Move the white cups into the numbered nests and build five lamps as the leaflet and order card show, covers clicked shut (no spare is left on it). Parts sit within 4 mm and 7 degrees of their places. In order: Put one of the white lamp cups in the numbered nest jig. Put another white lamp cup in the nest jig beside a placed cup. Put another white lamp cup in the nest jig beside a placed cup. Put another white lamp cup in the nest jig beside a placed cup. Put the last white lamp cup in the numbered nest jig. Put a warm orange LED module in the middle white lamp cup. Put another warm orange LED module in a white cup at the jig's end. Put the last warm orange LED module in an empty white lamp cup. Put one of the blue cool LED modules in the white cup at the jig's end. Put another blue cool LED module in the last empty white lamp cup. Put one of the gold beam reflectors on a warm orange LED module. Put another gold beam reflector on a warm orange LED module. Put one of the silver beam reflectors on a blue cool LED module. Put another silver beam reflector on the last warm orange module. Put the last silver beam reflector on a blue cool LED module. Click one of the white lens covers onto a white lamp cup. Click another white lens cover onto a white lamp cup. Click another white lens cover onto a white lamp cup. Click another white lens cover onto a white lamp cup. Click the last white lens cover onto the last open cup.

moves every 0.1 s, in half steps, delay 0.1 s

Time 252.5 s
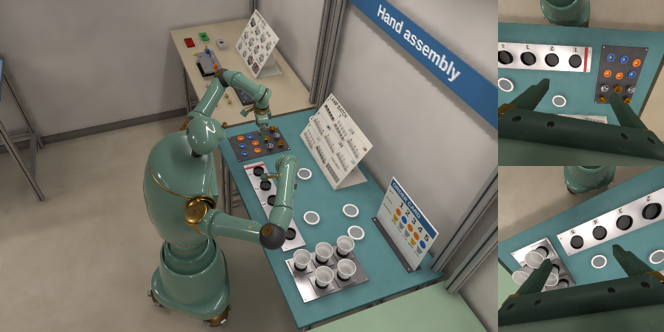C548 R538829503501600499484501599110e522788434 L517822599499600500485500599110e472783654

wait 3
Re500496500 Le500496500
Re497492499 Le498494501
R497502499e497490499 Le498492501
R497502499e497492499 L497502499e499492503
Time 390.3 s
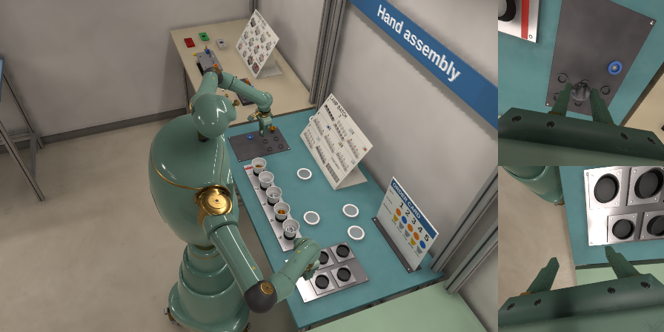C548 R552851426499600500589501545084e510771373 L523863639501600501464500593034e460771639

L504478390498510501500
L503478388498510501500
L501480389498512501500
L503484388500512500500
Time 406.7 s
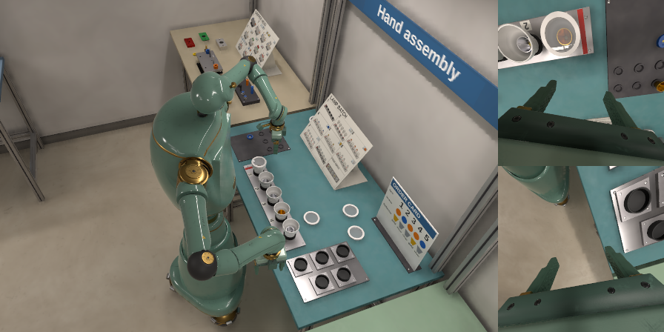C548 R519851439499600500599501513084e459771405 L540852607500600500510500599086e511772669

B499542450
B499537457
B499530465
L499498498 B499521474
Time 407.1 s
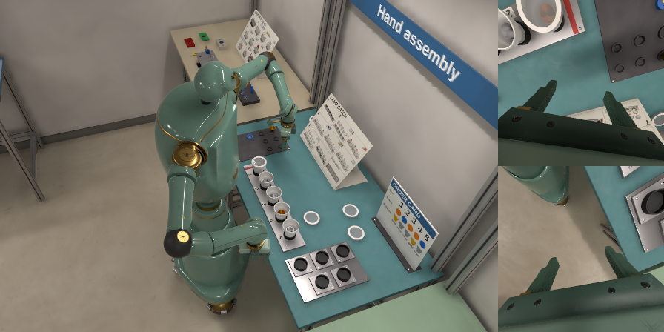C548 R506851448499600500600501499084e443771421 L552852611500600500525500597086e530772676

B499513484
B499506493
hold
hold
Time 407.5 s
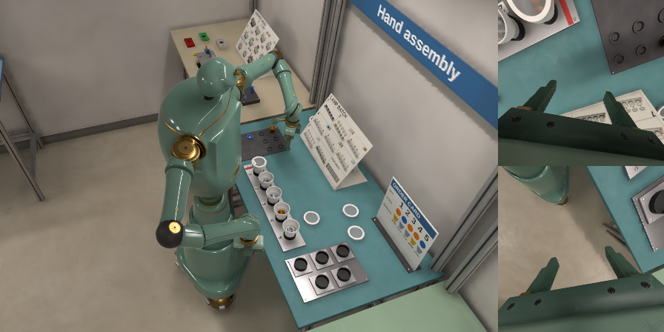C548 R503851450499600500600501495084e440771425 L555852612500600500529500596086e534772677

hold
hold
L505494520499498498500
L513488543499494494505
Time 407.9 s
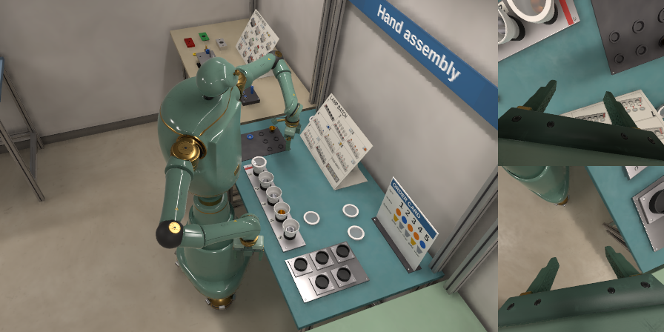C548 R503851450499600500600501495084e440771425 L555851613501600500528500596086e533772678

L522484571498490492500
L528482590497488490500
L531484600498486488500
L533488603498486488500
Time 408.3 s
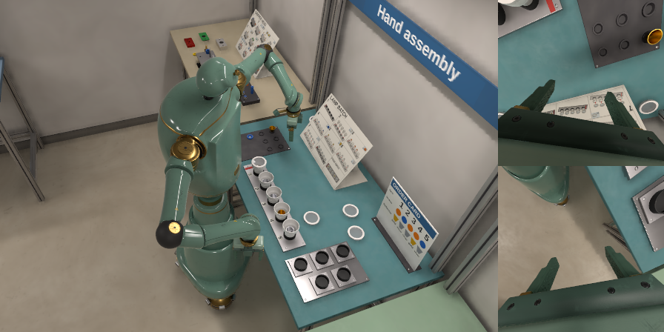C548 R503851450499600500600501495084e440771425 L561848631508600498520500598091e517767688

L536492604498486488500
L538496603499486487500
L539500602499486487500e453496515
L539504602500486488500e464500509
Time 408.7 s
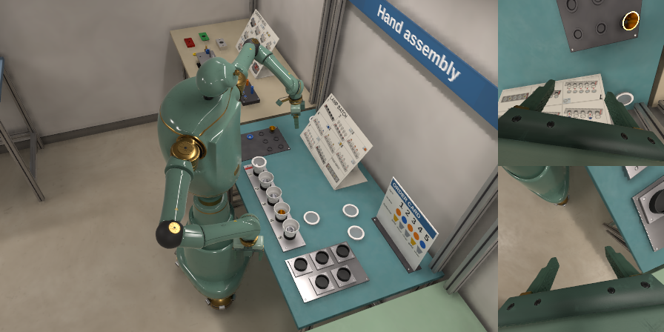C548 R503851450499600500600501495084e440771425 L569847654518598498509500600091e504764692

L540508599500486488500e480502505
L545514599499486487500
L547520595501486486500
L548526592502486487500
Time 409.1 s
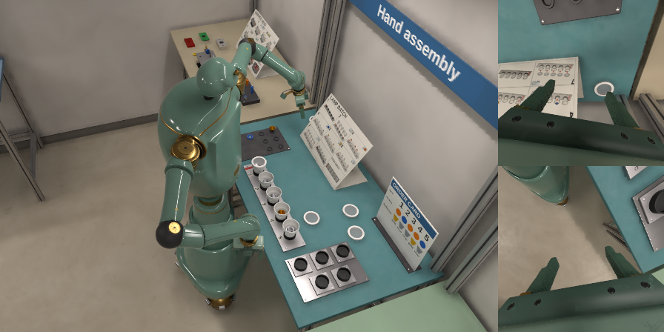C548 R503851450499600500600501495084e440771425 L579850675527596500499500600091e501765693

L551536586502486487500
L553546578500484488500
L556560567501484493500
L556574551501486497500
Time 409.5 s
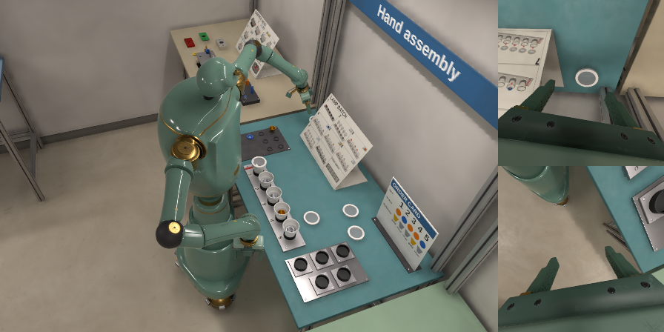C548 R503851450499600500600501495084e440771425 L590860693533594504487501599091e512767690

L553582529502486499500
L548584512502486499500
L537572500502490499500
L525550495502492499500
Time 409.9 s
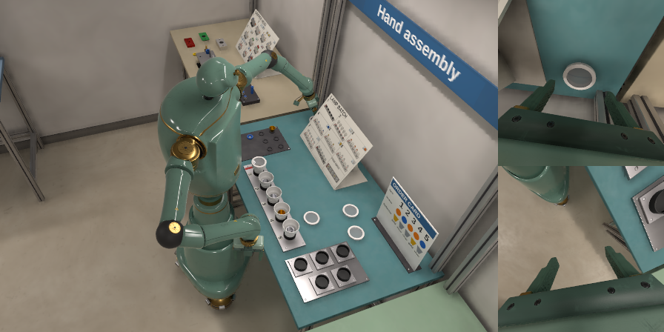C548 R503851450499600500600501495084e440771425 L600877697533594507479500598091e529777680

L510528494
hold
hold
hold
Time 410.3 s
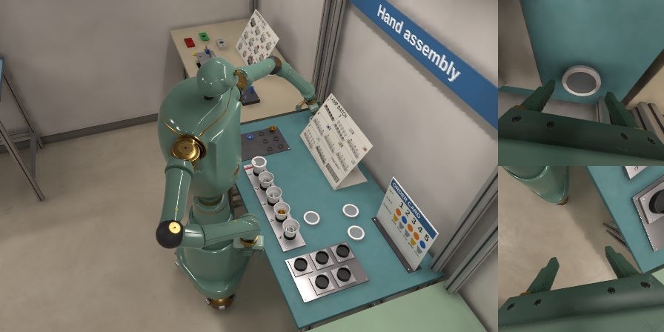C548 R503851450499600500600501495084e440771425 L602880697533594508477500597091e532780677

hold
hold
L502512499
L504524500
L504526500
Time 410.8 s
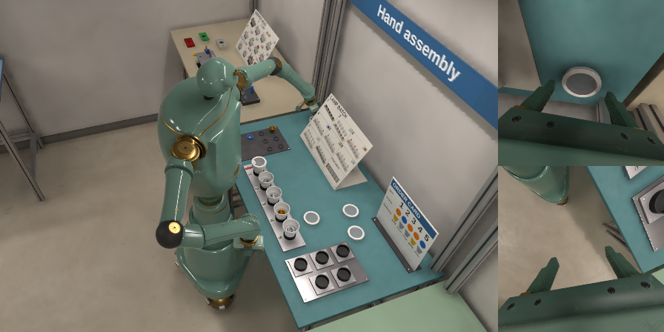C548 R503851450499600500600501495084e440771425 L602883697533594508477500597091e533782675

L501522502
L498514501
hold
hold
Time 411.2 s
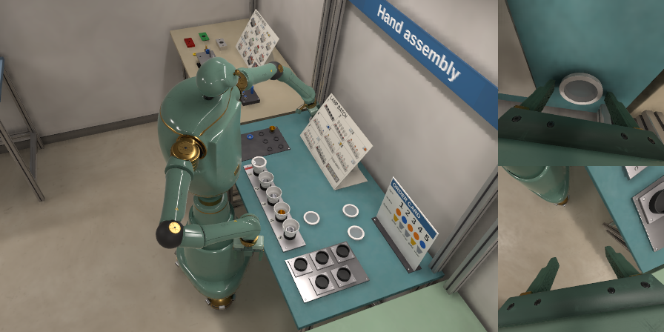C548 R503851450499600500600501495084e440771425 L602886697533594508477500597091e534785674

L500500500500500500478
L500500500
hold
hold
L500496500500500500494
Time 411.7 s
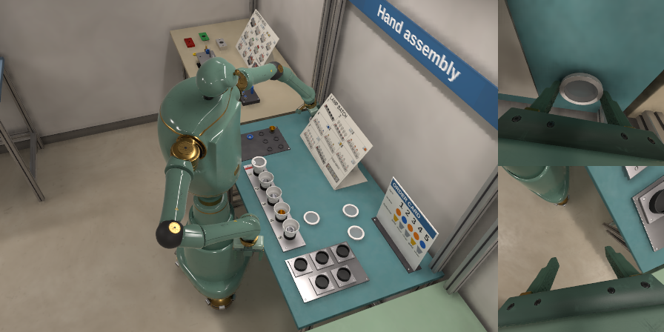C548 R503851450499600500600501495084e440771425 L602887697533594508477500597073e534785674

L497480499500502500500e499478510
L493460499499506498500e488458523
L479438500497518499500
L467424498498530501500
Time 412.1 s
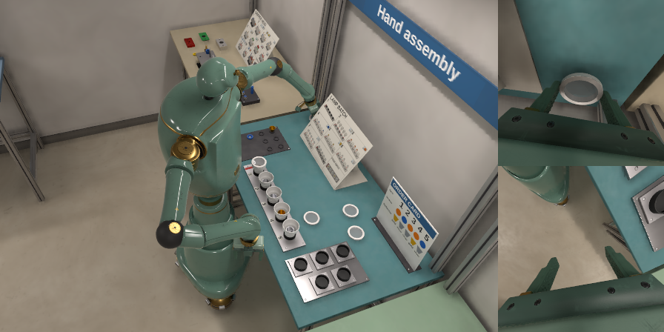C548 R503851450499600500600501495084e440771425 L601879697534594506483500599073e530778679

L459418489500536500500
L455422477500536500500
L451428463500536500500
L449434451498538501500
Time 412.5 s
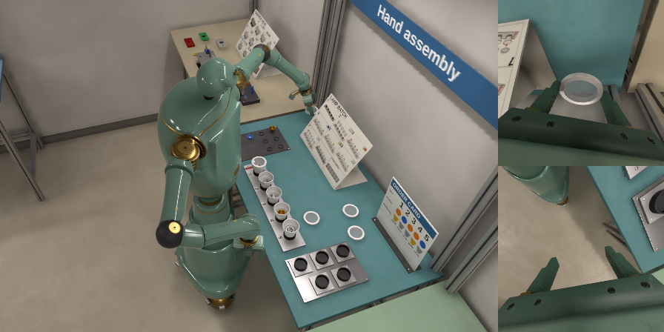C548 R503851450499600500600501495084e440771425 L591862692535594497509500600073e513768689

L448444440498538501500
L446452434500538500500
L448462428500538500500
L448468424498538501500e452492509
